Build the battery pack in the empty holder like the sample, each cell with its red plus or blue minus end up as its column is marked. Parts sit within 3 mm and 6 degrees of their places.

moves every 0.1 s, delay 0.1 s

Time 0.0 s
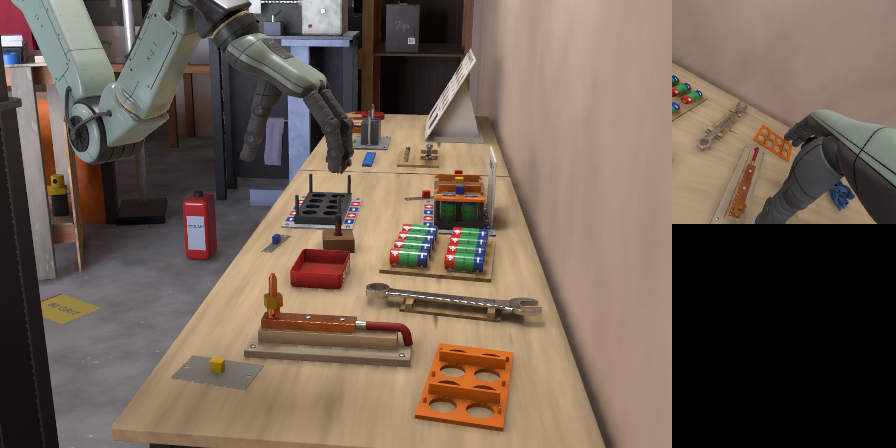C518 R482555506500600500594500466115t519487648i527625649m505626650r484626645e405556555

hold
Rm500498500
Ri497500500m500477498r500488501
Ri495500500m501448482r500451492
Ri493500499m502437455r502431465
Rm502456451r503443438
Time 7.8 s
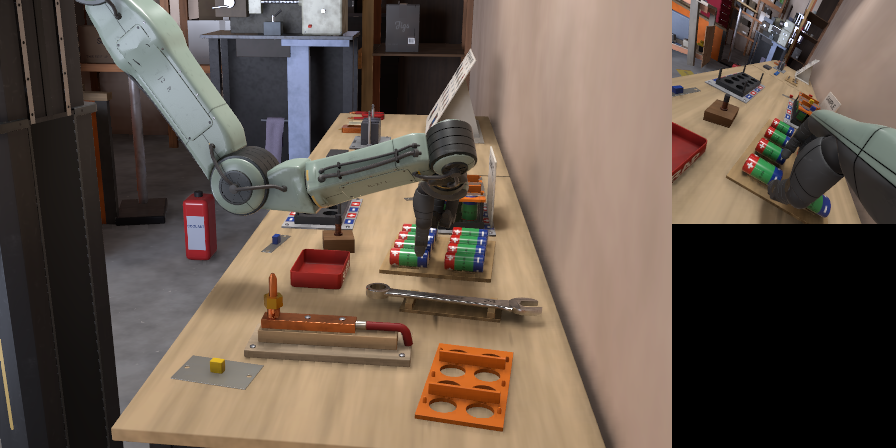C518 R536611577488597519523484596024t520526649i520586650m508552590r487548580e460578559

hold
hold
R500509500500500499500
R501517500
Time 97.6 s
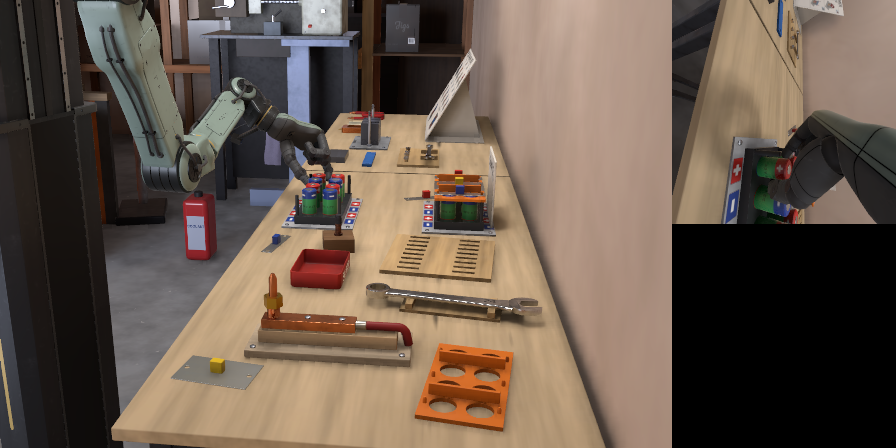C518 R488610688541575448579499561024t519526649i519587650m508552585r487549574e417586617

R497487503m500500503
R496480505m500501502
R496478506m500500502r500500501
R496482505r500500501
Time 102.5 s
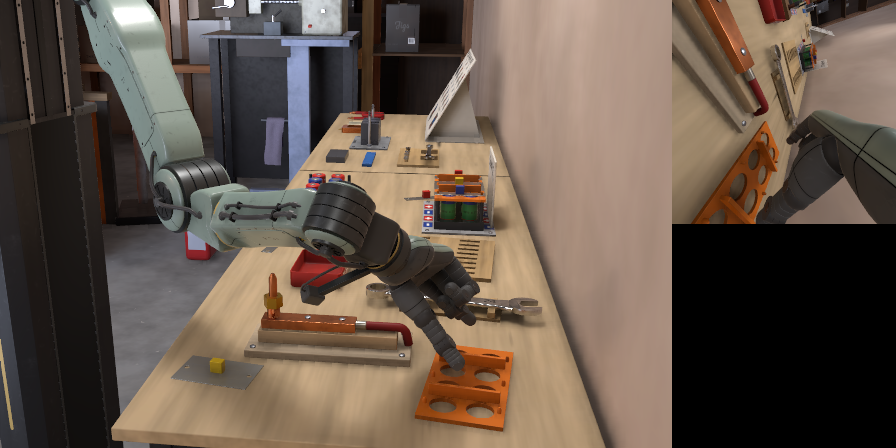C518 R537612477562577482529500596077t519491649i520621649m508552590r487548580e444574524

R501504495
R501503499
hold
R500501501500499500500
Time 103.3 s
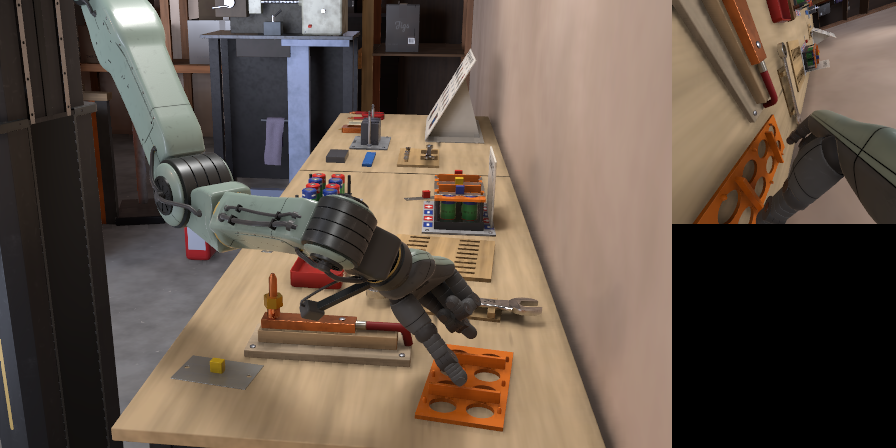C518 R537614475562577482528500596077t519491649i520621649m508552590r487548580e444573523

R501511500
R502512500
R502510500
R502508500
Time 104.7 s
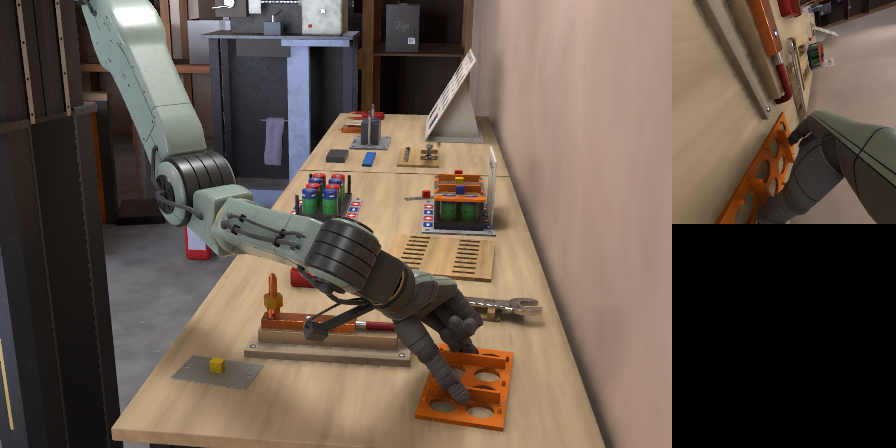C518 R538621475562577482528500596068t519497649i520614650m508552590r487548580e445572522

Rt500505500i500493500
Ri500496501
Rt500511501i500490501m500500497r500500497
Rt500518502i501482501m500499496r500500496
Rt500520502i501481501m500500496
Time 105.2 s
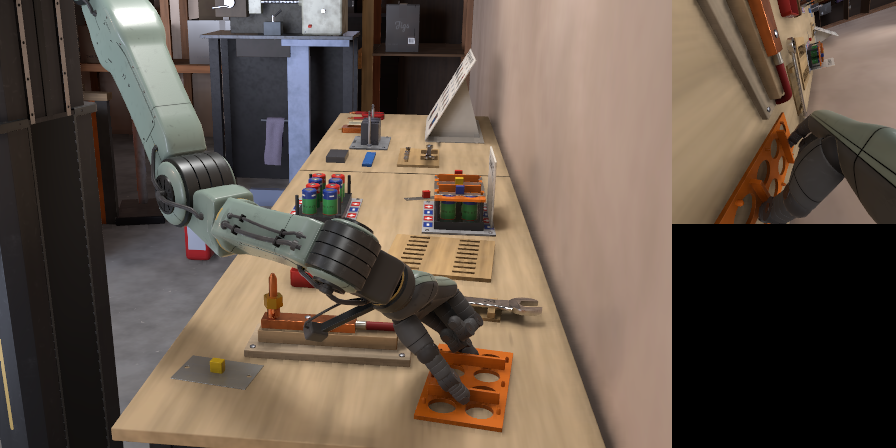C518 R538621475562577482528500596063t520499648i519610650m508552588r487549578e445572522

Rt500521501i501479500m500500496r500500497
Rm500500496r500500497
R500498500m500500496r500500497
R500492500m500500496r500501497
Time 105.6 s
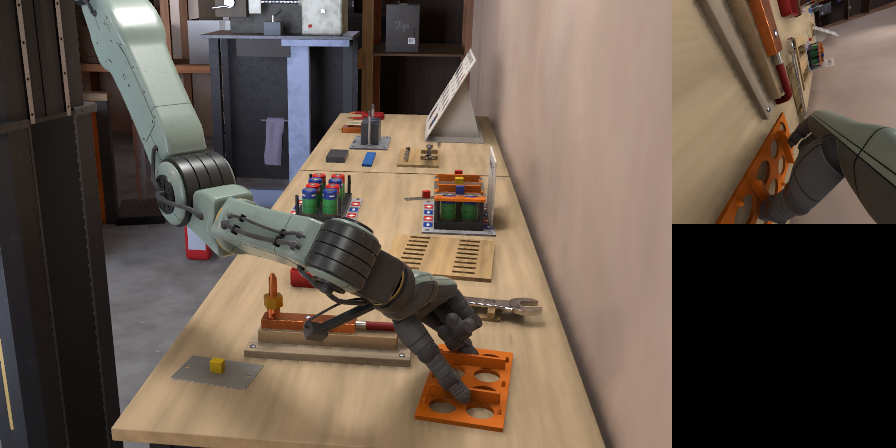C518 R538621475562577482528500596062t519500649i519610650m508552583r487549574e445572522

R500484501m500500496r500501497
R501476507
R502470517m500501497r500501497
R504471531500499500500
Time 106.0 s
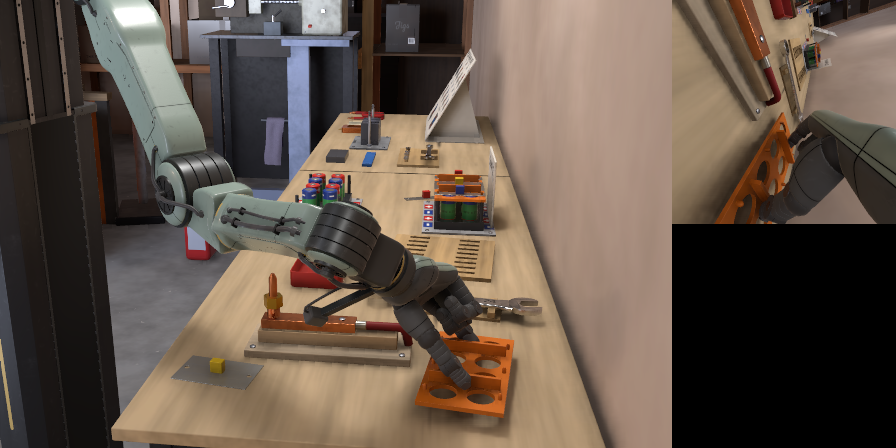C518 R538612477562577482528500596062t519500649i519610650m508552578r487550570e445574525

R506475543
R507480552500498500500m500501499r500502499
R507484557
R507489560500498500500
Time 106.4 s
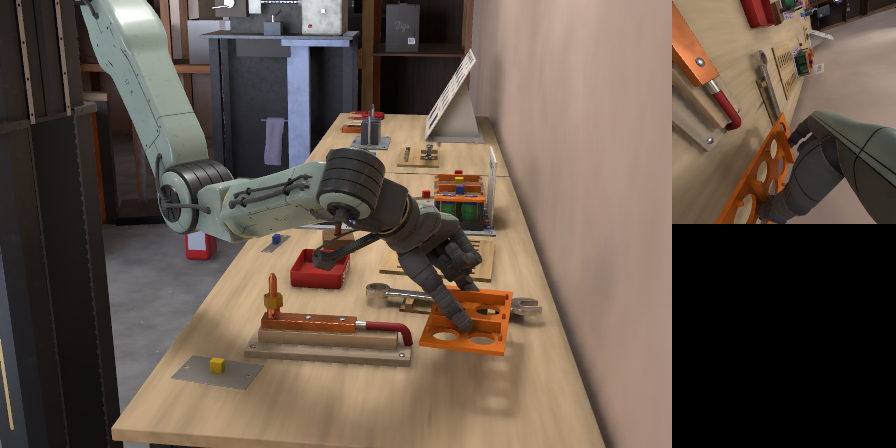C518 R541602497562577482527501596063t519500649i519610650m508553576r487552568e443580536

R508491562
R508493563501498500500
R506494563
R504495562501498499500
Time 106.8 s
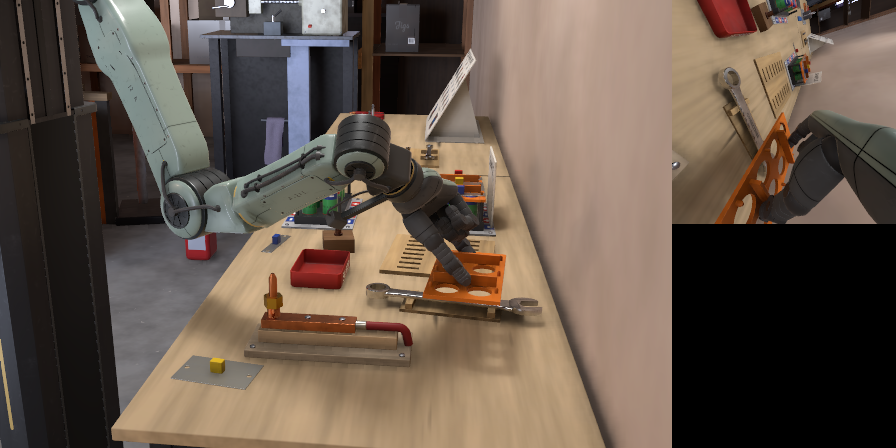C518 R545598525561577483525501597063t519500649i519610650m508554576r487552568e441586550

R501496562
R497497563501498500500
R493497563501497500500
R490497561
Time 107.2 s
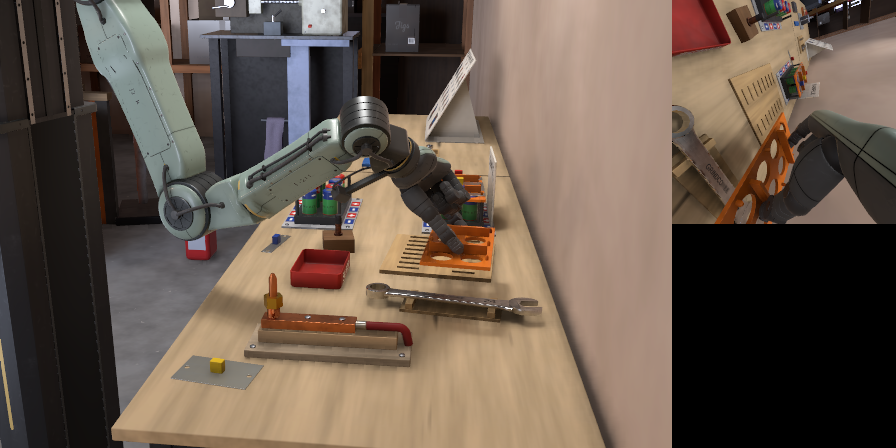C518 R545597552562577485523501597063t519500649i519610650m508554576r487552568e437590562

R486498561500498499500
R483498560
R481498559501498500500
R479499558
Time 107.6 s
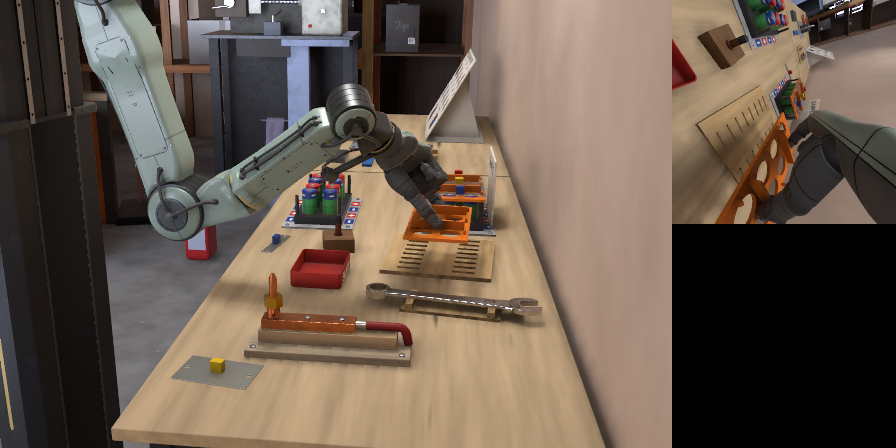C518 R539596583563577486520501598063t519500649i519610650m508554576r487552568e428593571

R476500556501498500500
R474500555501498500500
R472500554501498500500
R471500551501498500500
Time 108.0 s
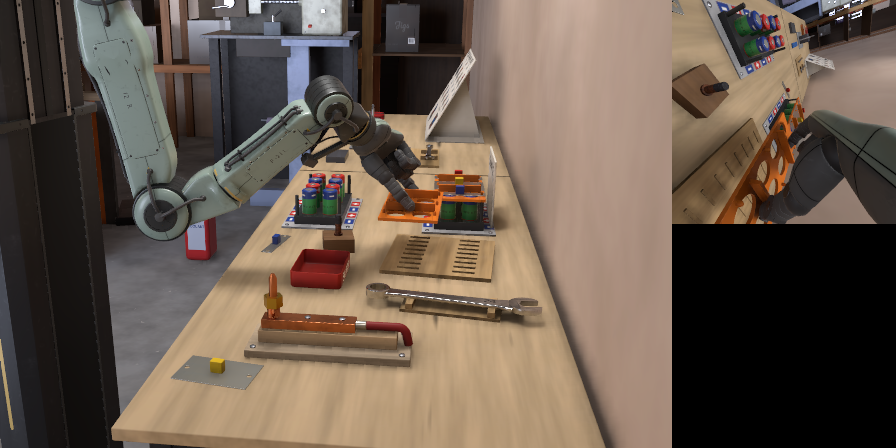C518 R528596608563577488519501598063t519500649i519610650m508554576r487552568e419595576

R470501549501498500500
R470501548
R470501547500498500500
R470501546
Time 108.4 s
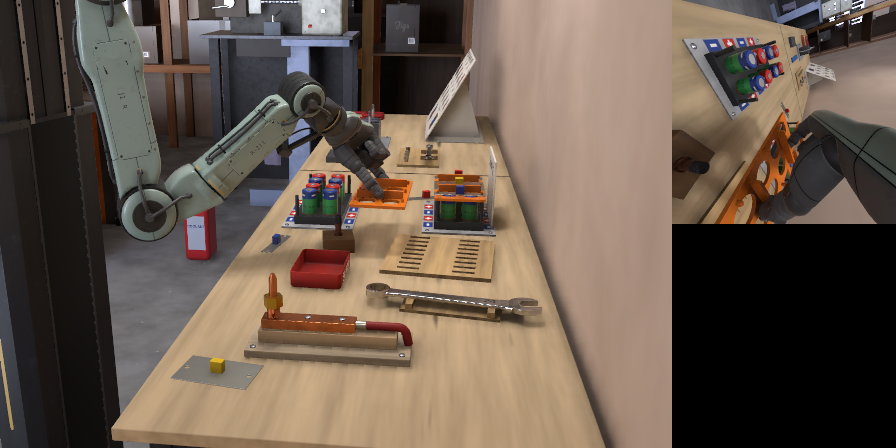C518 R517596627563577488517501598063t519500649i519610650m508554576r487552568e412596578

R470501546501498500500
R470502546
R471502545501498500500
R472502545
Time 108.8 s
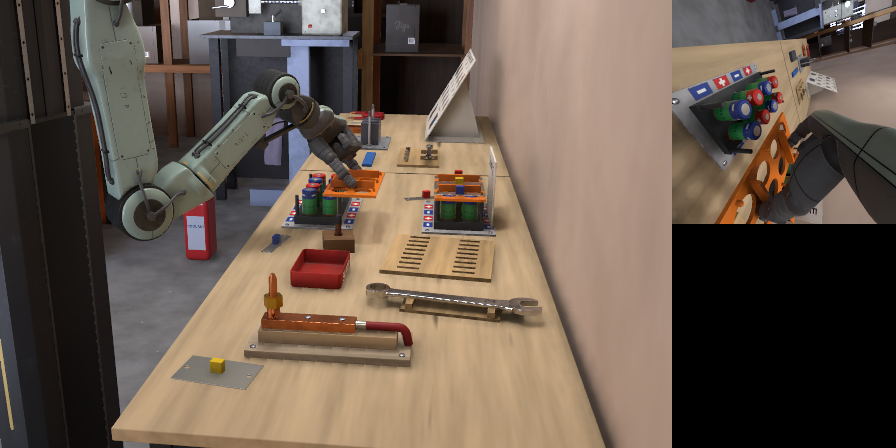C518 R504597648563577489516501599063t519500649i519610650m508554576r487552568e410596579

R473503543
R477503535
R483503525501498500500
R489503516
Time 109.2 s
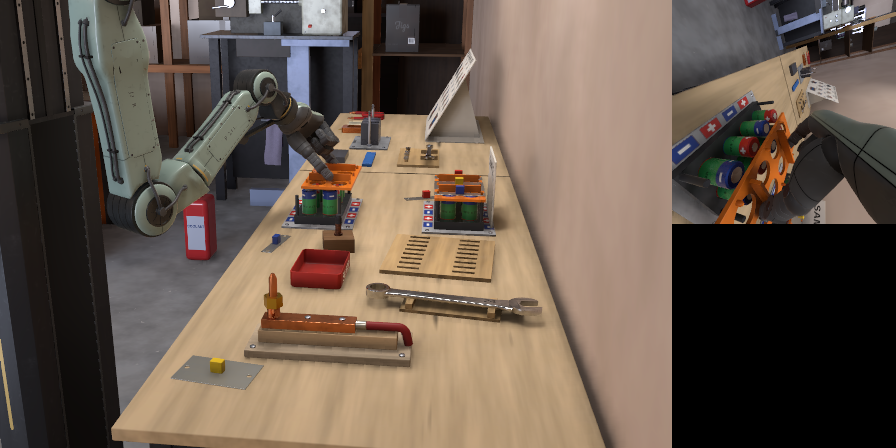C518 R493598666564576491514500599063t519500649i519610650m508554576r487552568e410596583

R493502510
R496502506
R498503504
hold
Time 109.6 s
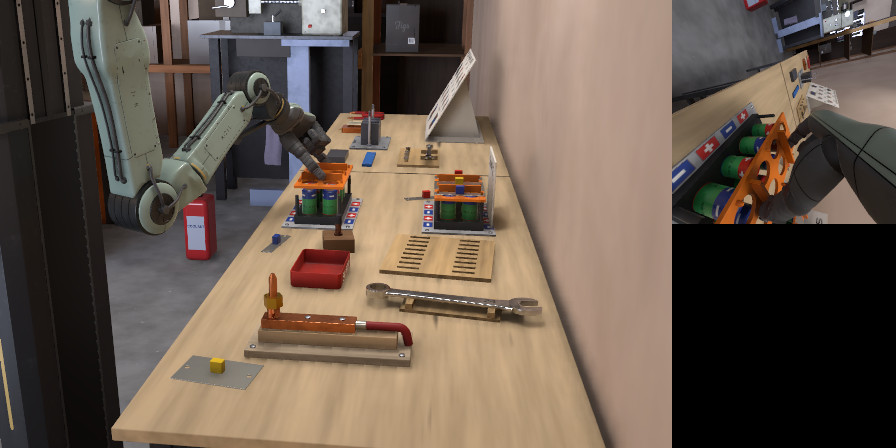C518 R491599669564576491513500599063t519500649i519610650m508554576r487552568e410596583

R500501500
hold
hold
hold
R500504500499500501500
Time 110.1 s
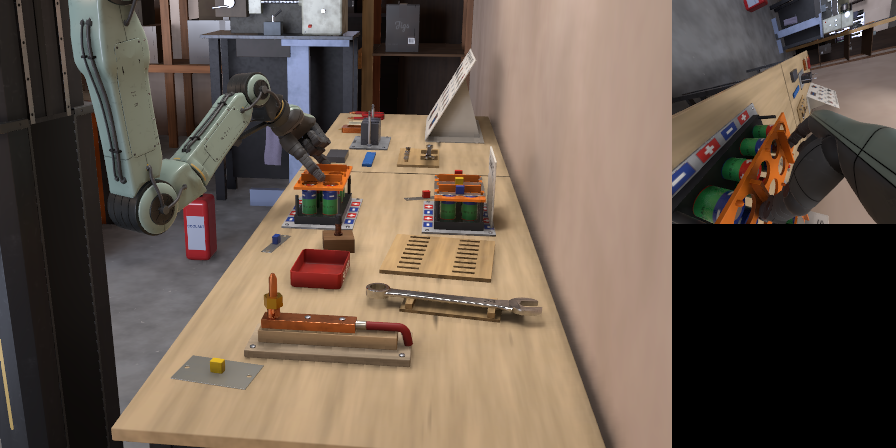C518 R491600670564577492513500599063t519500649i519610650m508554576r487552568e410596583

R500507499
R500508499t499520500i502480500
R499507500
R499504500
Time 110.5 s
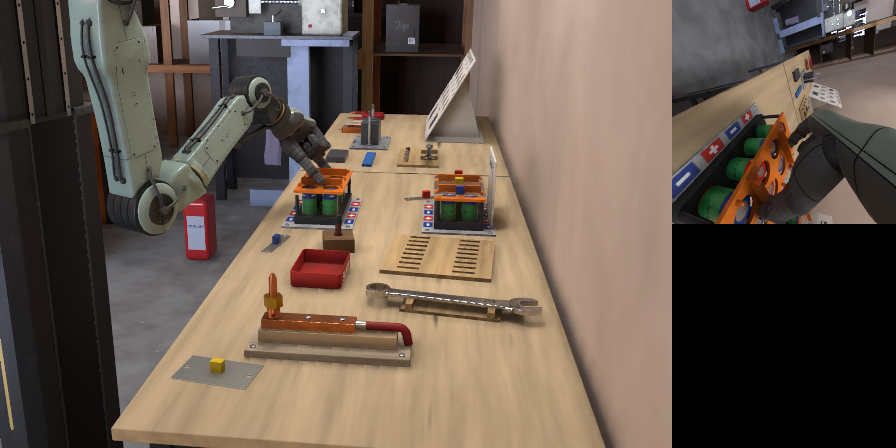C518 R491603669563577491513501599063t518500649i520609650m508554576r487552568e410596582

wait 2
Rt500510501i501490501
Rt500501500i500499500
Rt500499500i500501500
hold
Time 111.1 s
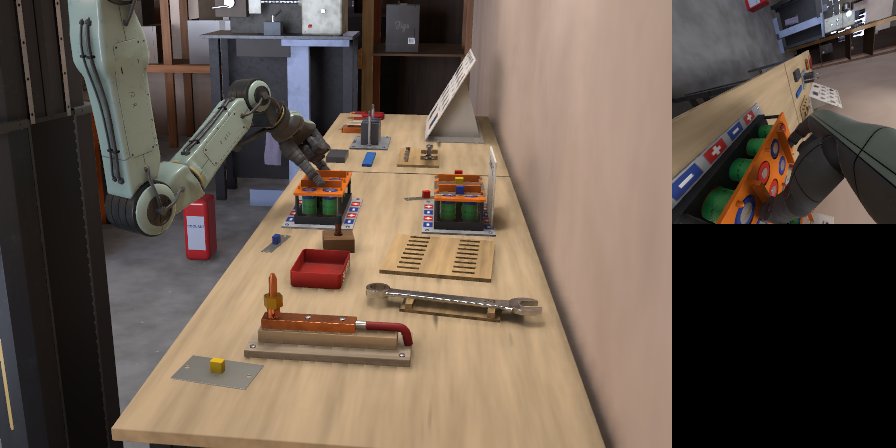C518 R490604669563577491513500599066t519497648i520611650m508554576r487552568e409596582

Rt500499500i500500501
R500500500i500501500
Rt499496500i500504500m500500501r500500501
Rt500494500i500509499m500499506r500498505
Rt501493500i501505501m500498509r500499506
Rt501497500i500505500m500499509r500499506
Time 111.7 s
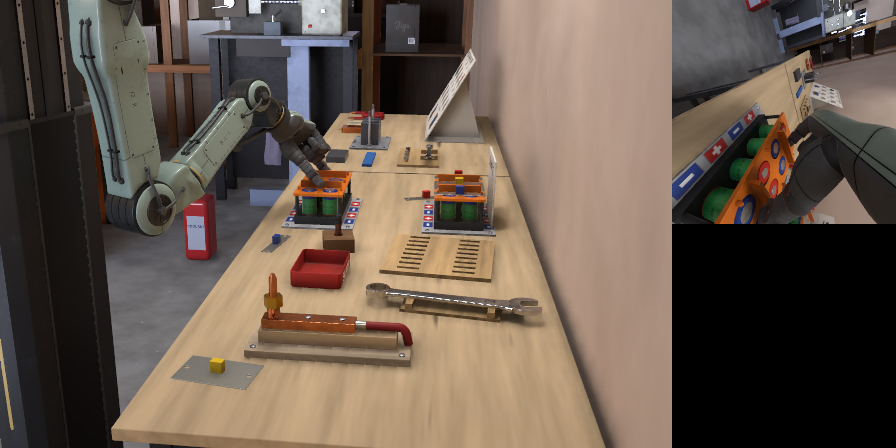C518 R490604669563577491513501599077t519490648i520620650m508552582r487551572e410596582

Rt501500500m500500507r500499506
Rr500498505
R499495500m500500503r500498504
R496487501
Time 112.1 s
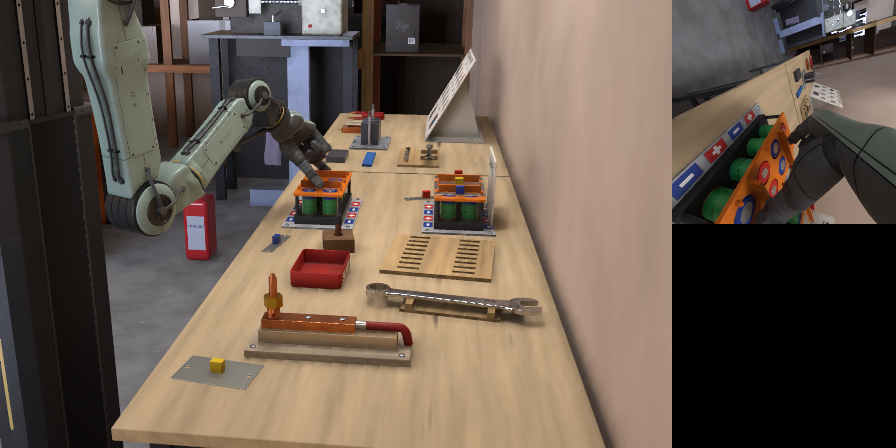C518 R490603669563577491513501599077t519490648i519621650m508552588r487549578e410596582

R494481501
R493479501
R494481501
R496488500
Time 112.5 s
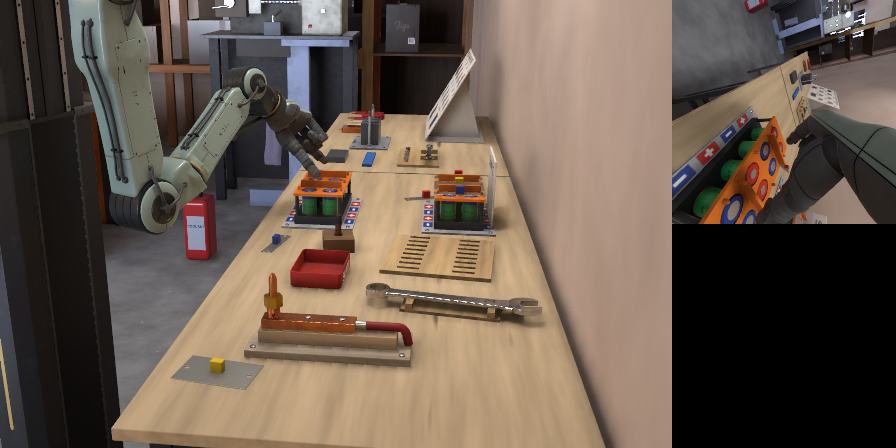C518 R488595670563577491513500599077t519490648i519621650m508552590r487548580e411595586

R499495500
R500498500
hold
hold
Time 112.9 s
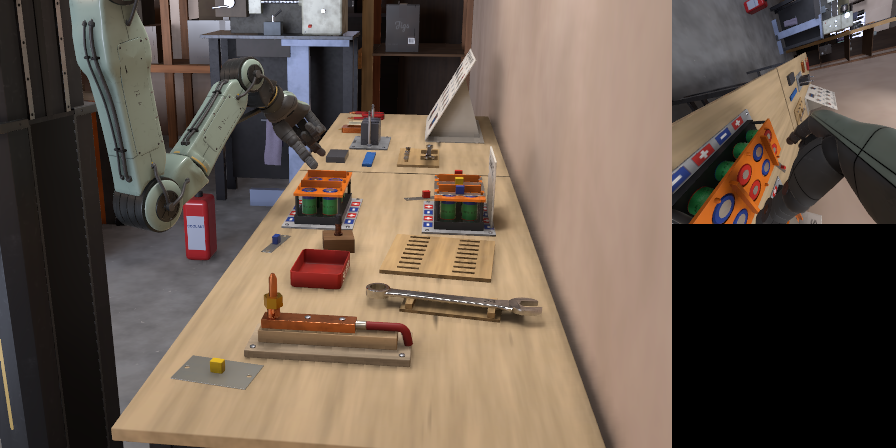C518 R487593670563577491513501599077t519490648i519621650m508552590r487548580e412595586

hold
R506497503501503502500t500505500i500497500
R515495508503507503500t500509500i500493500
R529498514506514506500t500511500i500492500
R541504519508520509500t500511500i500493499
